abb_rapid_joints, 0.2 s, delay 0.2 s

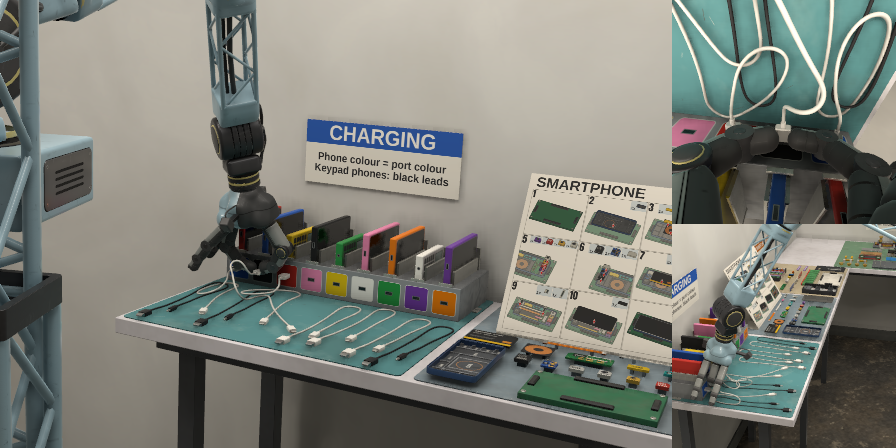R joints 25 60 16 92 -50 22 -46, 814 -207 37, 22 -13 -97, 30 95 -6, 8, tips 0 -17 159, 30 126 155, 0 14 161, -30 126 156. Torso joints 644. Camera -938 -542 495, 97 10 -20, 12 -99 5
MoveAbsJ [24.8,60.1,15.5,91.5,-50.0,21.8,-45.6], vmax, fine, tool0;
g_MoveTo 7.9;
Set_thumb [0.0,-17.3,158.6];
Set_index [30.3,125.8,155.2];
Set_middle [0.0,13.9,161.2];
Set_ring [-30.3,126.2,155.5];
Set_torso [644.3];

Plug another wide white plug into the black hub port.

MoveAbsJ [22.2,59.7,12.3,92.2,-50.9,19.0,-41.8], vmax, fine, tool0;
g_MoveTo 0.0;
Set_thumb [0.0,3.5,144.2];
Set_index [30.3,125.9,155.1];
Set_middle [0.0,-18.0,137.5];
Set_ring [-30.3,126.3,155.8];
